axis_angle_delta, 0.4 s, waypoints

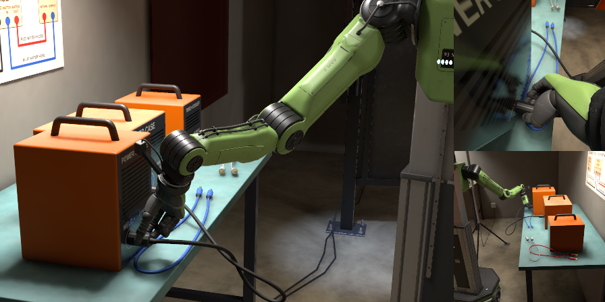R 522 -517 58, 46 -36 -81, -89 -16 -43, 19, tips 14 30 124, 23 65 125, 8 64 125, -11 43 56. Base. Camera 1543 206 588, -86 -44 -27, -46 89 1

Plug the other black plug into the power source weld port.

position: 0.4 -0.8 0.1; rotation: 0.10 -0.99 0.04 0.8; gripper: 0.5; thumb: 0.6 3.7 -1.7; index: -0.2 -1.8 -0.6; middle: -0.3 -1.8 -0.8; ring: 0.0 0.0 0.0
base: 0.0 0.0 0.0
